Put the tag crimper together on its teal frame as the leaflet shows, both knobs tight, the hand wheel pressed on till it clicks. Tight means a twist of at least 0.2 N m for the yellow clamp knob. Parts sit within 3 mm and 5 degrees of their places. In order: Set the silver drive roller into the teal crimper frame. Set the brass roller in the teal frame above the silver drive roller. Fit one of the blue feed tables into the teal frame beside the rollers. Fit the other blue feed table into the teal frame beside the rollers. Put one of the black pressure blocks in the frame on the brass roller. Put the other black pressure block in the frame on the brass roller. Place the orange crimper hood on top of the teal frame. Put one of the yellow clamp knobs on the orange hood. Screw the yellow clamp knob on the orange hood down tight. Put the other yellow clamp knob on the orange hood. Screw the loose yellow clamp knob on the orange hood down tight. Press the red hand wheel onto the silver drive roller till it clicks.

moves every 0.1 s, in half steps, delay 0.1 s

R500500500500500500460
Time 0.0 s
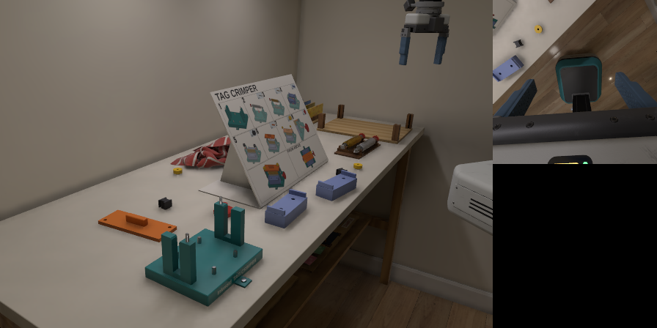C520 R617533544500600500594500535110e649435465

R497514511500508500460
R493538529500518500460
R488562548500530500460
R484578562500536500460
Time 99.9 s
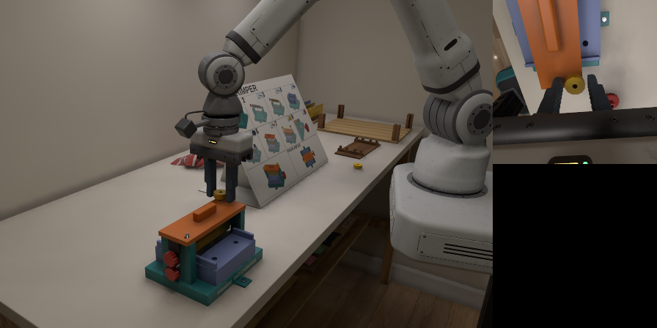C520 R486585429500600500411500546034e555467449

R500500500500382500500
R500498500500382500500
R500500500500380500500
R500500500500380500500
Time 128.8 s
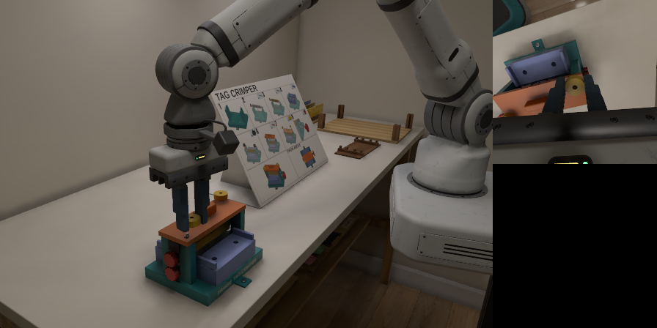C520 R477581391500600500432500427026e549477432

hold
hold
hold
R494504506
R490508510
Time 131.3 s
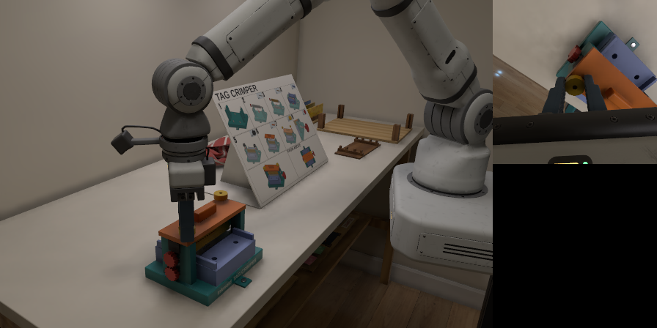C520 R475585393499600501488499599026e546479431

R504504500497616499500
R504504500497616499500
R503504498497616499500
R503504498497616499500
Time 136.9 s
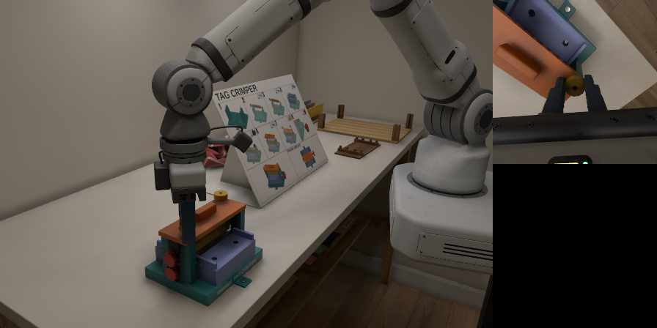C520 R475586393500600500524500403025e546480431

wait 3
R502498499500546500500
R502498499500592500500
R502498499500618500500
R502498499500620500500
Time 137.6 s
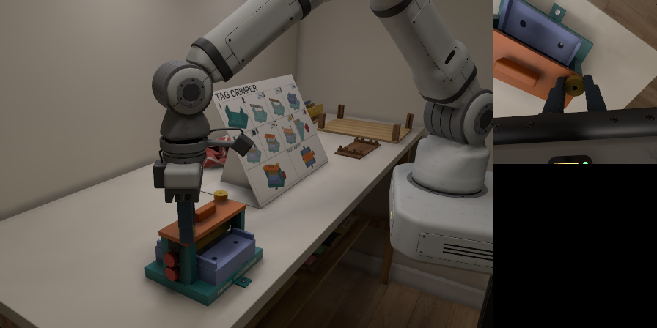C520 R475586393500600500495500400025e546480431

R502498499500620500500
R502498499500618500500
R502498499500618500500
R503498501500618500500
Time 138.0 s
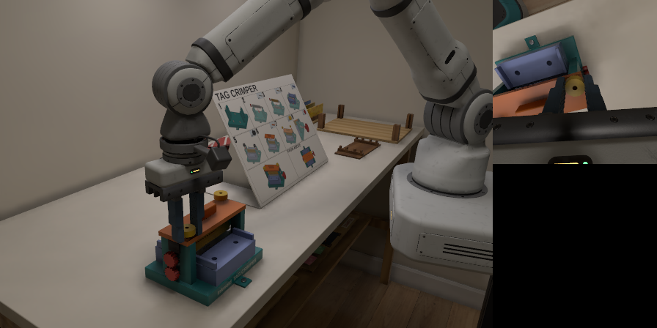C520 R475586393500600500423500436025e546480431

R503498501500620500500
R503498501500620500500
R503498501500620500500
R503498501500618500500
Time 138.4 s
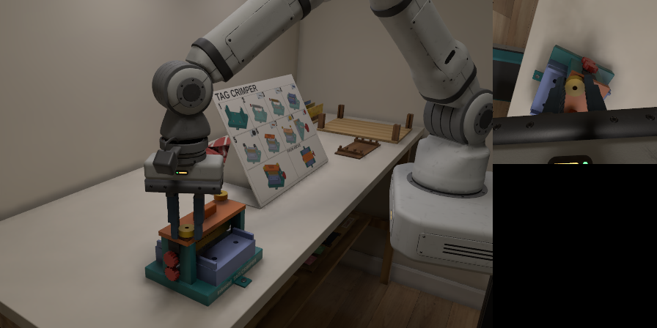C520 R475586393500600500401500514025e546480431

R503498501500618500500
R503498501500618500500
R503498501500620500500
R503498501500620500500
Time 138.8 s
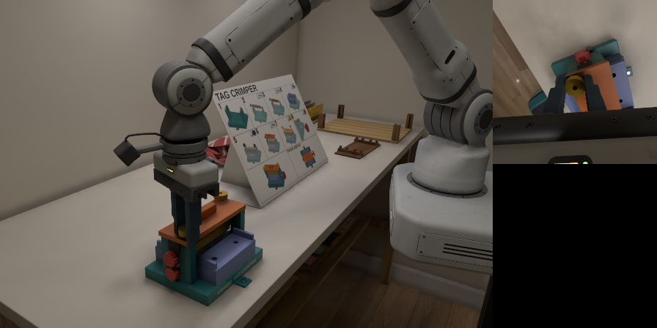C520 R475586393500600500443500582025e546480431

R503498501500620500500
R504498500500618500500
R504498500500618500500
R504498500499618498500
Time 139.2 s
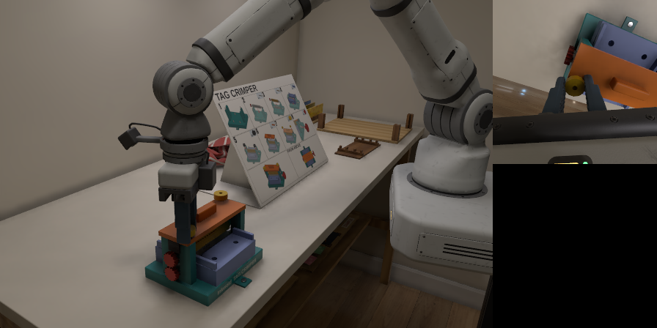C520 R475586393499600500522500598025e546479431

R504498500499620498500
R503498498499620498500
R503498498499620498500
R503498498499618498500
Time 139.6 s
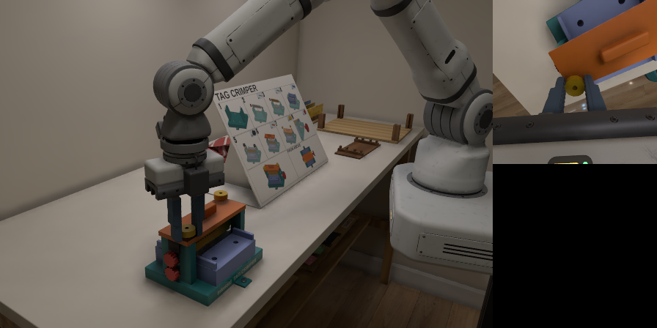C520 R475586393499600500587501550025e546479431

R503498498499618498500
R503498498499618498500
R502498499499620498500
R502498499499612498500
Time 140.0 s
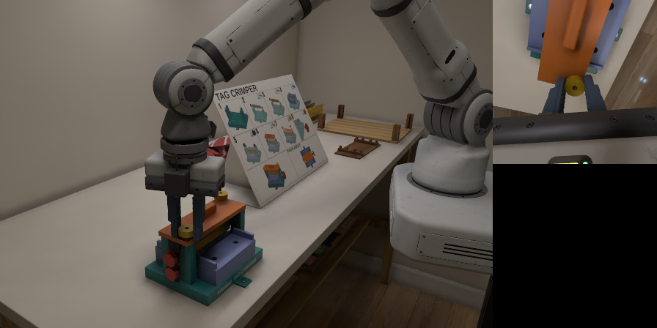C520 R475586393499600501595501470025e546479431

R502498499499574498500
hold
hold
hold
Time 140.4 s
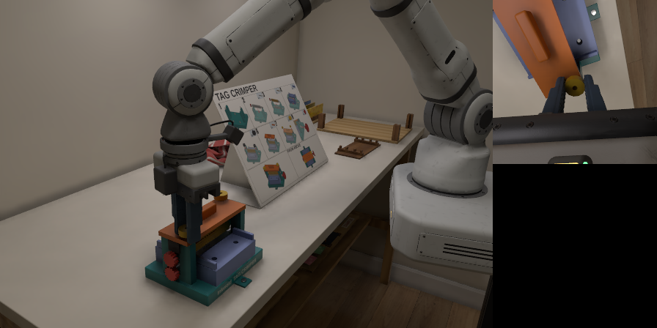C520 R475586393500600501567501426025e546480431

R502498499498500501510
R502498499498500501509
hold
R502498499499500498500
R500500500499476498500
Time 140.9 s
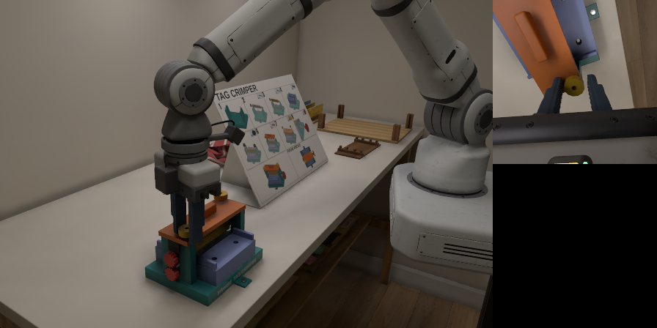C520 R475586393499600500567501426034e546479431

R500500500500432500500
R500500500500396500500
R500498500500382500500
R500500500500380500500
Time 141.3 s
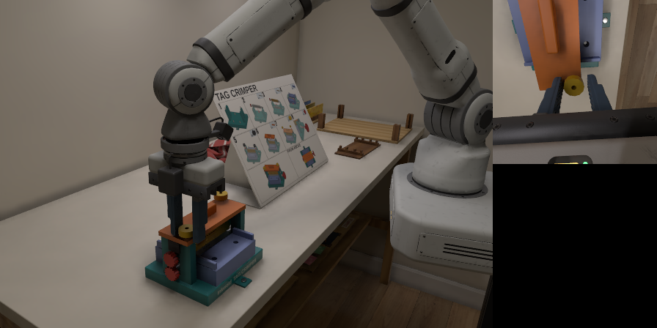C520 R476586393500600500590500457034e546479431

R500500500500380500500
R500500500500382500500
R500498500500382500500
R501498502500382500500
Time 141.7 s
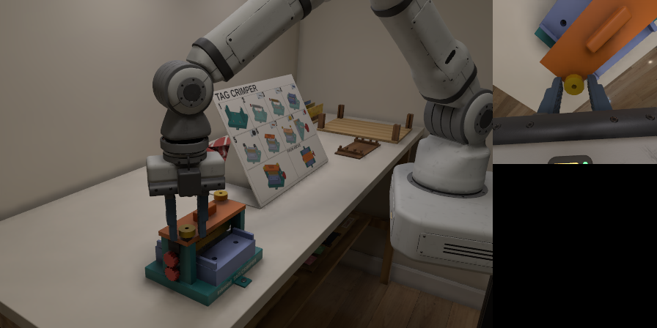C520 R475586393500600500592500538034e546480431

R501500502501380502500
R500500500500380500500
R500500500500380500500
R500500500500382500500
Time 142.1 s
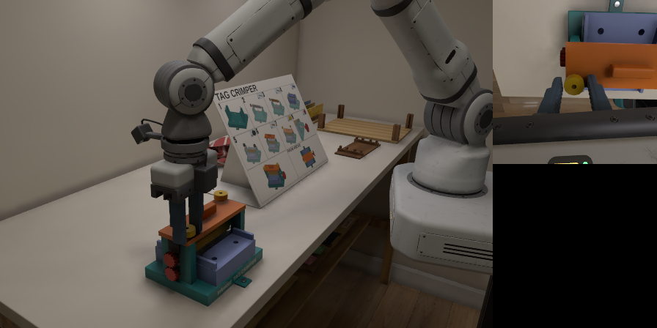C520 R475586393500600500534500594034e546479431

R500500500500382500500
R500498500500380500500
R500500500500380500500
R500500500501382502500
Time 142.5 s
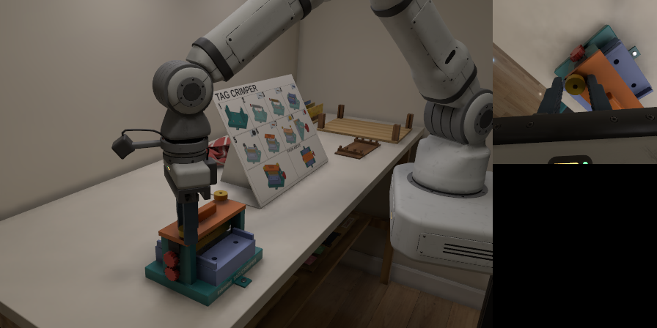C520 R475586393500600500454500589034e546480431

R502500499501382502500
R502498499500380500500
R500498500500380500500
R498500501500382500500
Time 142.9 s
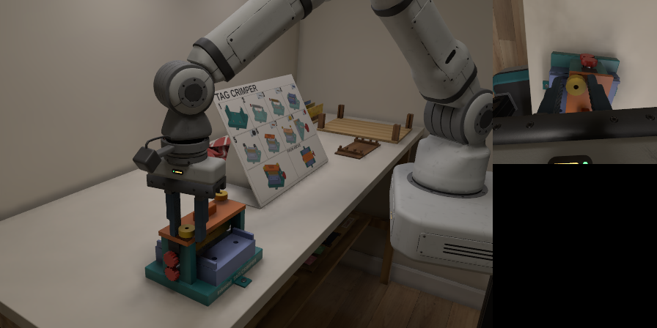C520 R476586393500600500403500526034e546479431

R500500500500382500500
R500500500500380500500
R500500500501380502500
R500500500501380502500
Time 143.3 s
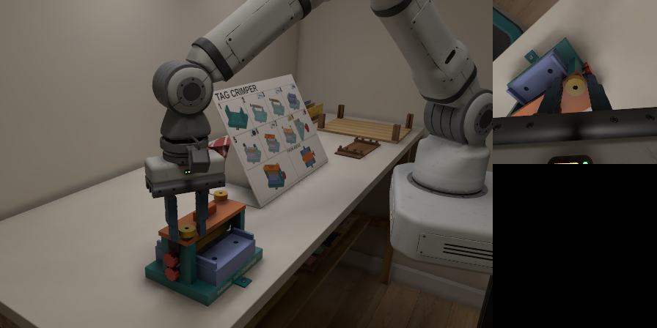C520 R475586393500600500416500446034e546480431

R502498499500382500500
R500498500500382500500
R501500502500382500500
R501500502500406500500
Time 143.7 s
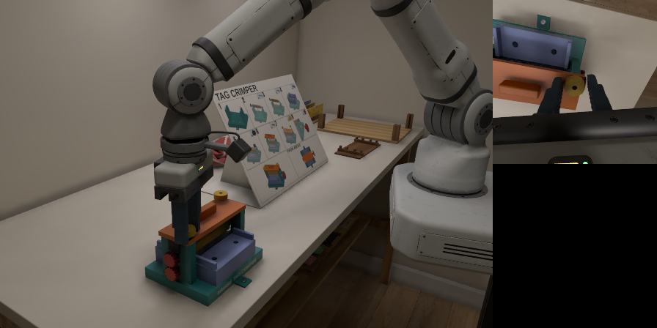C520 R475586393500600500482500402034e546479431

R500500500500450500500
R500500500500484500500
R500500500
R500498500500500500480
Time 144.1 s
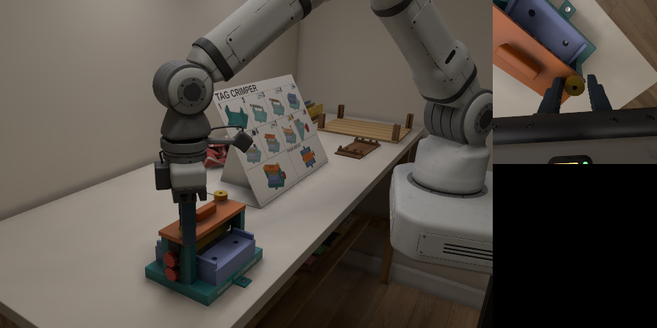C520 R475586393500600500525500403034e546479431

hold
hold
hold
hold
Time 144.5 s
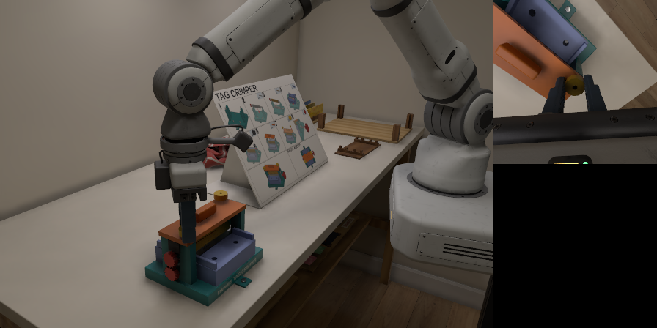C520 R475586393500600500525500403025e546479431

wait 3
R500500500500546500500
R500500500500592500500
R500500500500618500500
R500500500500618500500
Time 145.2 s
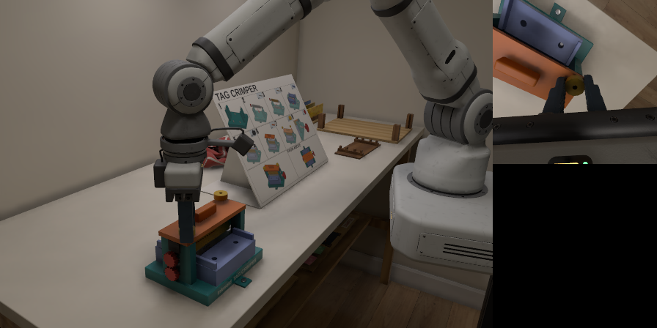C520 R475586393500600500496500400025e546479431

R500500500500618500500
R500500500500620500500
R501500502500620500500
R501500502500620500500
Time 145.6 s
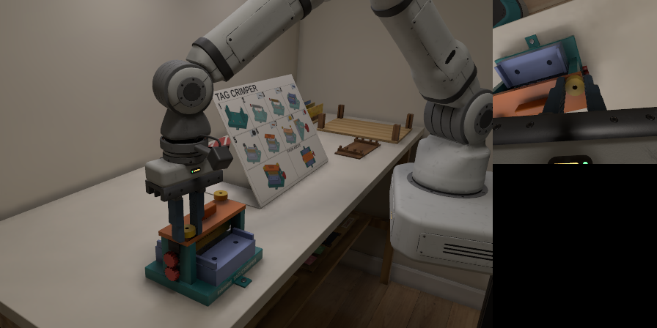C520 R475586393500600500424500435025e546480431

R501500502500618500500
R501500502500618500500
R503500501500620500500
R503500501500620500500
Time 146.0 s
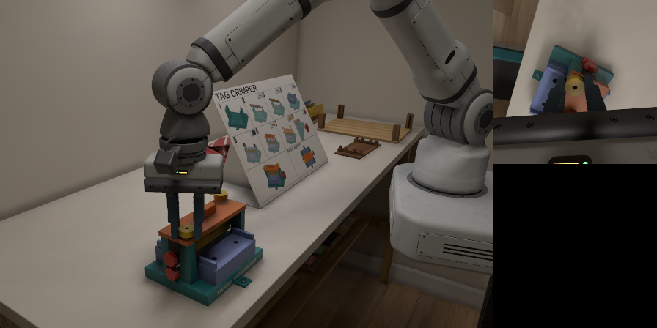C520 R475586393500600500401500512025e546480431

R503500501500620500500
R503500501500618500500
R503500501500618500500
R503500501500618500500
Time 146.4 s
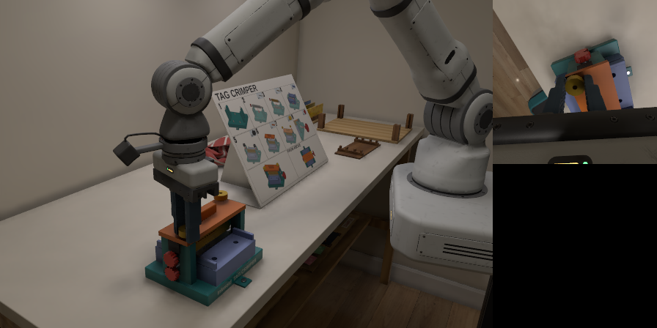C520 R475586393500600500442500582025e546480431

R503500501500620500500
R504500500500620500500
R504500500500620500500
R504500500500618500500
